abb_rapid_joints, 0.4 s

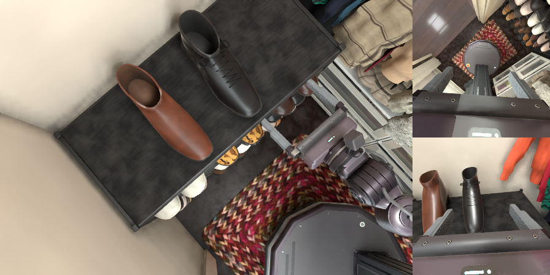R joints -42 -6 11 133 32 -17 3, 360 -453 1079, 68 -68 -26, -71 -71 -1, 110. L joints 150 10 -125 135 -35 30 -149, 294 35 1170, 0 0 -100, 0 -100 0, 110. Torso joints 884. Camera 508 -280 1912, 1 -12 -99, -100 -7 -1
T_ROB_R: MoveAbsJ [-42.2,-6.1,11.0,133.0,32.1,-17.2,2.8], vmax, fine, tool0;
T_ROB_R: g_MoveTo 109.7;
T_ROB_L: MoveAbsJ [150.3,10.0,-125.1,134.6,-34.6,29.8,-149.4], vmax, fine, tool0;
T_ROB_L: g_MoveTo 110.0;
Set_torso [883.7];

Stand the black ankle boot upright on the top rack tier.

T_ROB_R: MoveAbsJ [-43.0,-6.1,11.0,133.7,32.3,-17.0,2.9], vmax, fine, tool0;
